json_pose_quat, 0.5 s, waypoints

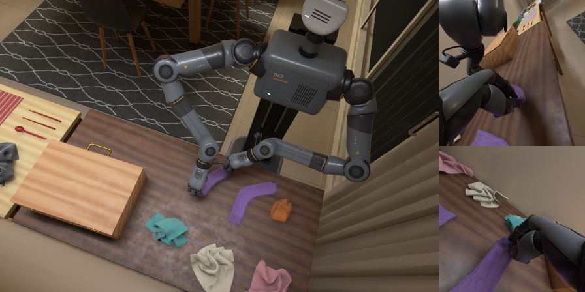R 510 -223 895, 11 -1 -99, 99 -7 11, 0, tips 17 47 120, 25 59 125, 6 57 124, -13 52 121. L 348 -125 896, 7 -11 -99, -53 84 -13, 0, tips 17 -46 120, 25 -58 125, 6 -57 124, -13 -52 121. Base. Camera 861 -95 2074, -45 -9 -89, -34 94 8
{"right": {"position": [0.510, -0.223, 0.895], "rotation": [0.040, 0.730, 0.681, 0.038], "gripper": 0.000, "thumb": [0.017, 0.047, 0.120], "index": [0.025, 0.059, 0.125], "middle": [0.006, 0.057, 0.124], "ring": [-0.013, 0.052, 0.121]}, "left": {"position": [0.348, -0.125, 0.896], "rotation": [0.019, -0.276, 0.959, -0.065], "gripper": 0.000, "thumb": [0.017, -0.046, 0.120], "index": [0.025, -0.058, 0.125], "middle": [0.006, -0.057, 0.124], "ring": [-0.013, -0.052, 0.121]}, "base": [0.000, 0.000, 0.000]}

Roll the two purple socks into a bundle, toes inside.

{"right": {"position": [0.504, -0.152, 0.895], "thumb": [0.020, 0.066, 0.110], "index": [0.023, 0.040, 0.116], "middle": [0.006, 0.050, 0.121]}, "left": {"position": [0.342, -0.056, 0.897], "rotation": [0.019, -0.280, 0.958, -0.065], "thumb": [0.021, -0.067, 0.109], "index": [0.024, -0.041, 0.117], "middle": [0.006, -0.049, 0.120]}}
